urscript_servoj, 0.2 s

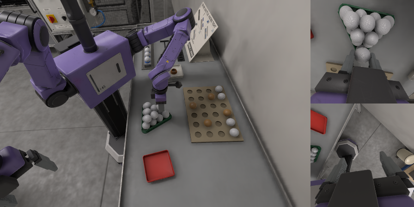R joints 166 -15 -45 96 52 -101 -14, 406 -421 1225, 0 0 -100, 0 -100 0, 94. L joints 120 38 67 122 -45 -90 -33, 391 91 997, 0 0 -100, -69 73 0, 41. Torso joints 754. Base. Camera 704 -244 1623, -44 41 -80, 74 67 -7
servoj([2.8904, -0.2611, -0.7782, 1.6806, 0.9097, -1.7664, -0.2377]) # right
rq_move(0) # right
servoj([2.0897, 0.6598, 1.1728, 2.1235, -0.7913, -1.5641, -0.5803]) # left
rq_move(144) # left
set_torso([0.754])
set_base([0.000, 0.000, 0.0000])

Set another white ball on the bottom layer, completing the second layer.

servoj([2.0330, 0.6518, 1.1349, 2.1274, -0.8911, -1.5022, -0.5872]) # left
rq_move(170) # left
